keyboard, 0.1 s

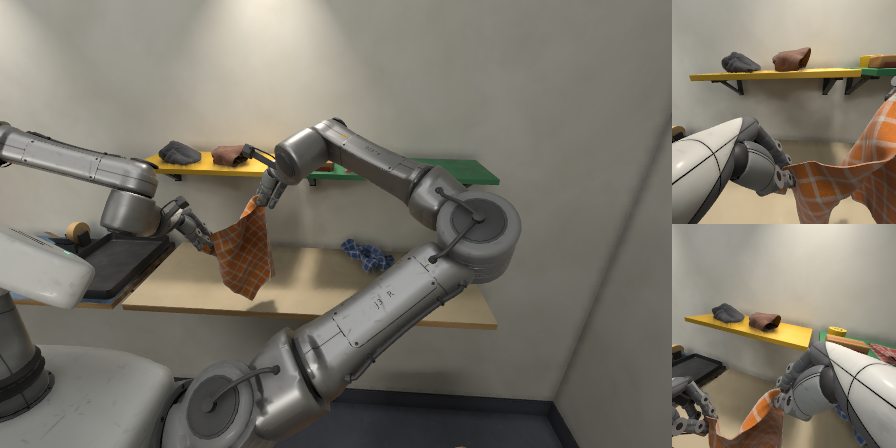R -172 296 763, -48 86 19, 3 -20 98, 0, tips 18 47 134, 25 59 136, 6 51 134, -11 52 132. L -311 405 756, 48 82 30, 35 14 -93, 0, tips 17 -43 135, 24 -55 135, 9 -57 138, -11 -51 131. Base. Camera 622, 1 42 91, 100 -2 0

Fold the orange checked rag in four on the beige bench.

R> a1 f6 s3 j1 L> a6 r2 s1 e2 j2
